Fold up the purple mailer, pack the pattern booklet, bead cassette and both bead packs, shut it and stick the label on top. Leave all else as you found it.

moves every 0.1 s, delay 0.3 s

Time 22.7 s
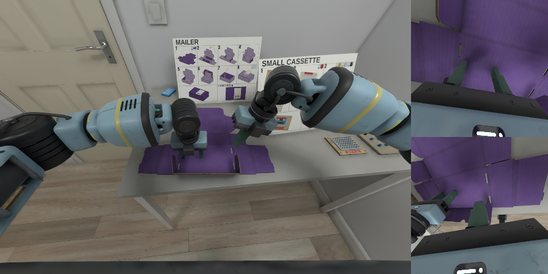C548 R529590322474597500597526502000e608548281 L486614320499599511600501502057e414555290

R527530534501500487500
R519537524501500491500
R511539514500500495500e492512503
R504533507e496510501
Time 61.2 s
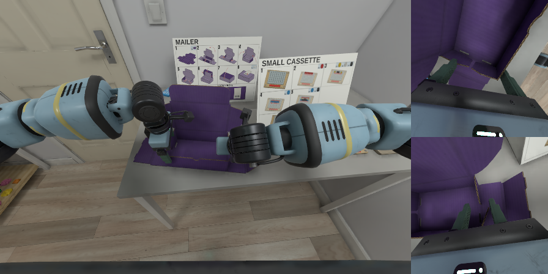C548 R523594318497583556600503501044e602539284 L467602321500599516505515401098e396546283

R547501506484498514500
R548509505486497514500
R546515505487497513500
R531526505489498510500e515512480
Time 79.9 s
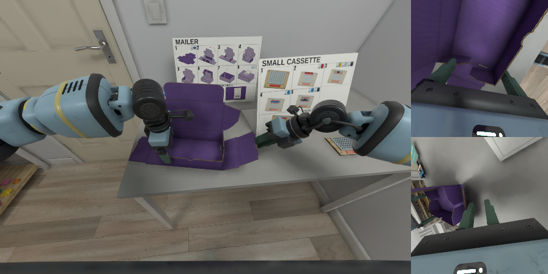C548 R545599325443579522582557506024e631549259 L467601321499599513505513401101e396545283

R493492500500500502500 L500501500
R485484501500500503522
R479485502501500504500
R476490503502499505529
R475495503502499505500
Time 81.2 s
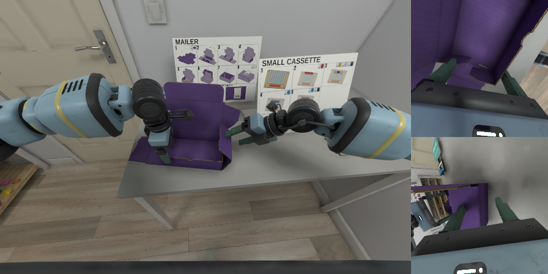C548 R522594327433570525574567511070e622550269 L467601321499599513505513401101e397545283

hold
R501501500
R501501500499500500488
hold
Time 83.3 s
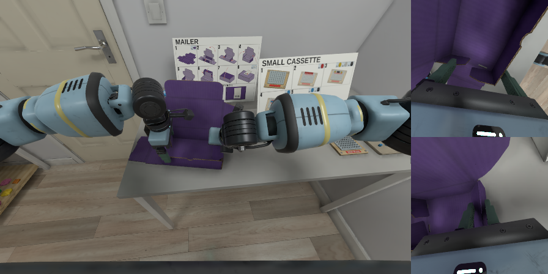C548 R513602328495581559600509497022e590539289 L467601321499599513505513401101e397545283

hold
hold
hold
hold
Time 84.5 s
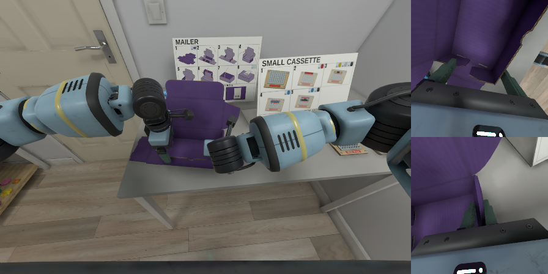C548 R514605328506572569600500491020e584541291 L466601321499599513504513401108e396545283

R500500500500500500500 L500500500
hold
hold
hold
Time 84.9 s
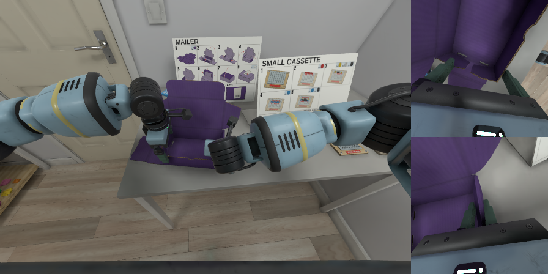C548 R515605328506572569600500491020e584541291 L465601321499599513503513401109e396545282

hold
L500498501
L499496502
L496497504
L493500505501501500500
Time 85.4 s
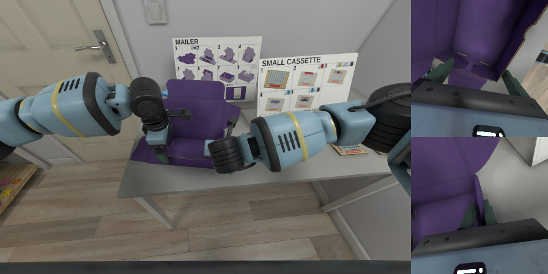C548 R515605328506572569600500491020e584541291 L465600321499599513503513401109e396545282

L495503503
R501500500500500500490 L498506500500500500494
R503502500499500500500 L499509499
R504503499498500500500 L499510499500500500491
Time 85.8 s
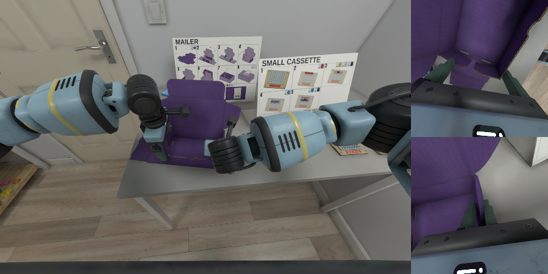C548 R515605328506572569600500491020e584541291 L463600323499599514502514401109e394545282

R503503499498500499500 L499510500
L499510501
R502503500
R502503500499500499490
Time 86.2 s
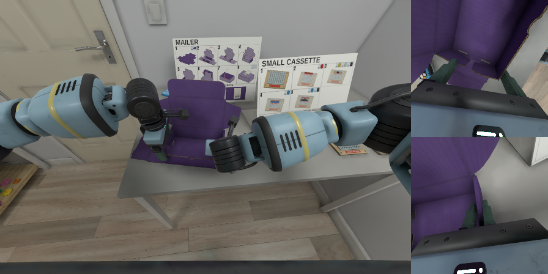C548 R515605328506573568600501491015e585541291 L463602323500599515502515401098e394546282

hold
hold
R501508501499500499497
R501513501499501498500
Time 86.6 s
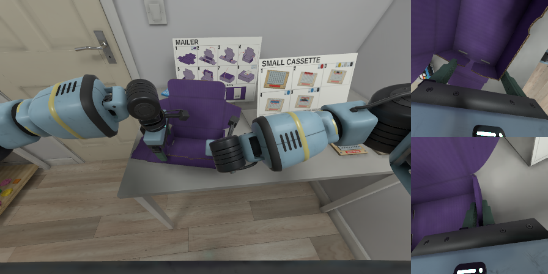C548 R516605328506573568600501490011e585541291 L463602323500599516502516401098e394546282

R501518502499501497500
R500519503498501497500
R500522503
R500523504
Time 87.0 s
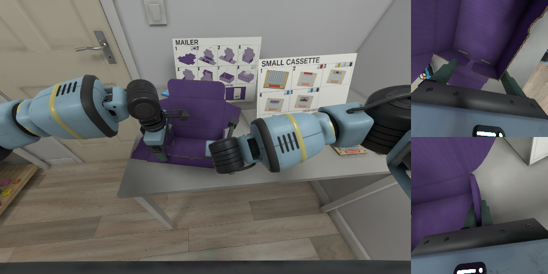C548 R516607329508572569599499489010e584542292 L463602323500599516502516401097e394546282

R500522505
hold
hold
L499505501498500500514
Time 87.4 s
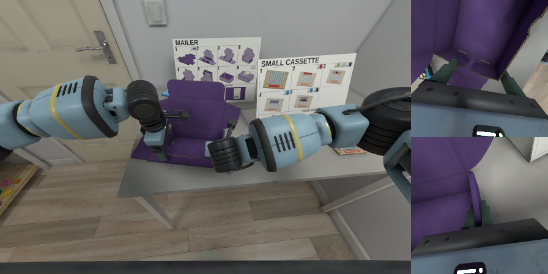C548 R516608329508574566599499488010e584543293 L463602324499599516502516401097e394546282

L499495500
L497482499497497500460
L487473505497484497460
L476472511496471495460e489486493
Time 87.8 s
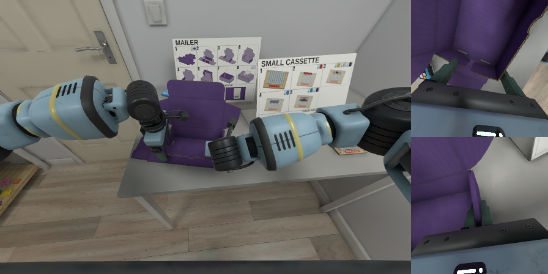C548 R516608328508575565599499488010e584543292 L463601323499599516502516401096e393546282

L470480514496462494460e487488491
R500519506 L469489514496458495460
L469500513495456496460
L472510511495456497460
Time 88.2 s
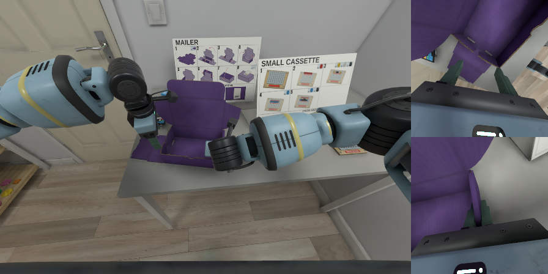C548 R516608328508575565599499488010e584543292 L454590325500599512540511409059e389540279

L474515509495457498470
L475518508495458498500e492505494
L479524507496466499500
L485527505497476499500
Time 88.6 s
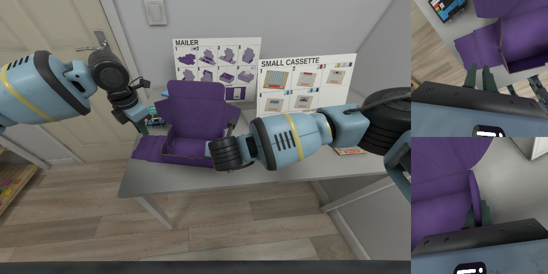C548 R516608328508575565599499488010e584543292 L442592329499600505589503454001e385543276

L492519504498487499500
L497508503
hold
hold
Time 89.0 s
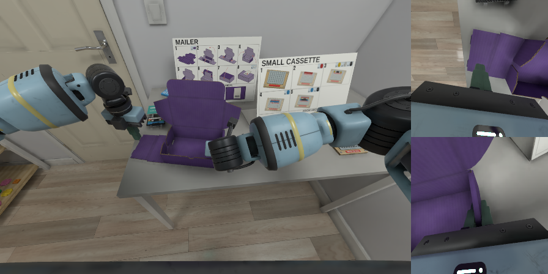C548 R516608328508575565599499489010e584543292 L435600330500600500599500490000e383545274

hold
hold
L499502504
L499503505
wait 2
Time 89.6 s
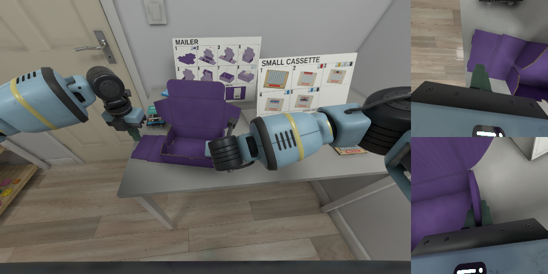C548 R516608328508575565599499489010e584543292 L435600330500600500600500491000e383546274

hold
R501515504
R501512503503501498500
R500508502
R501504500
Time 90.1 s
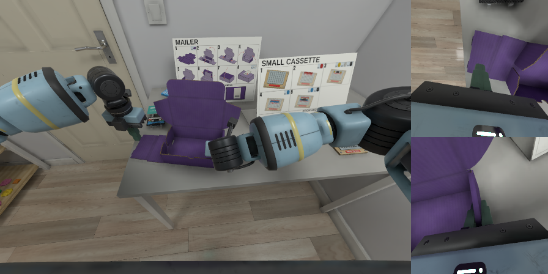C548 R516608328508575565599499489010e584543292 L435601331500600500600500491000e383546274

R507504497504501498500
R515504494
R520505492
R520505493 L501503500
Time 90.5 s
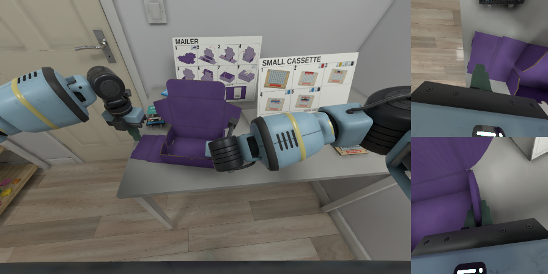C548 R517607327508575566599499488010e585542291 L435601330500600500600500491000e383546273

R520506493 L501515502500501500500
R519506494 L501526503500502500500
R513507496 L500528502
R507509499 L500525501
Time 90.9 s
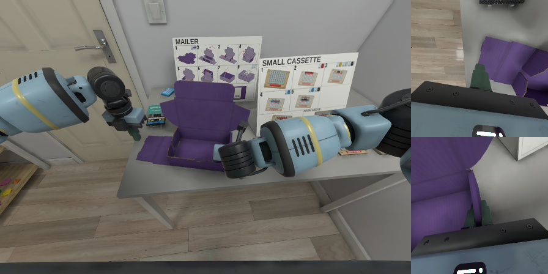C548 R524607323509574566599499487010e592542289 L435603331500600500600500490000e383547274

L500519500
L501513500e501502500
L501506501
hold
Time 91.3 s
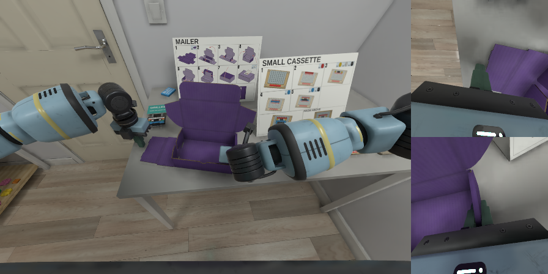C548 R527607322509575566599499487010e595542288 L435614331500600500599500489000e384552274

hold
L502504503500501500500
L504503505500502500500
L507503505
L508503503
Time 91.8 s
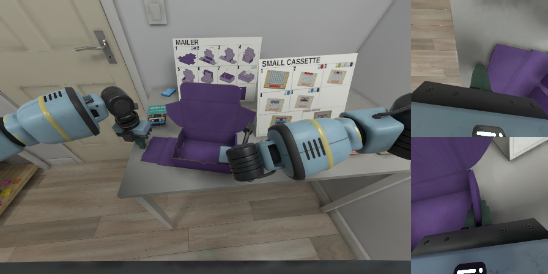C548 R527608323509575566599499487010e594542288 L435615331500600500599500489000e385552274

L506503500
L504502501
L503499500
L503495500
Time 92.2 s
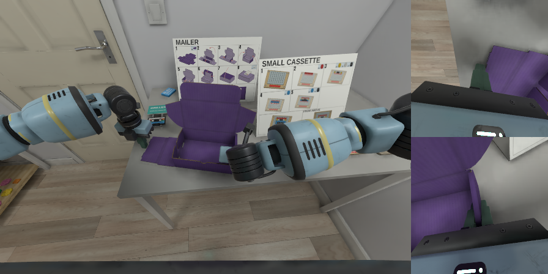C548 R527608323509575566599499487010e594542288 L437615332499600500599501487000e386552276

L504489500
L506484500
L510481499
L514480498
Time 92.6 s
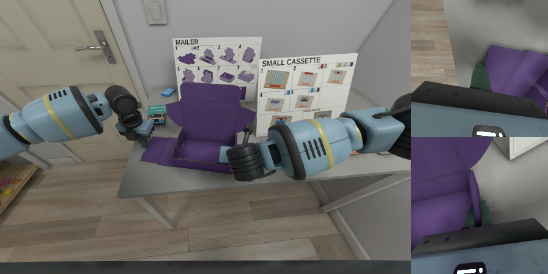C548 R527608322509575565599499487010e594542288 L437614332499600500599501487000e386551275

L517483498499501495500
L518487498499501491500
L517493498498500487500
L518498498498500484500
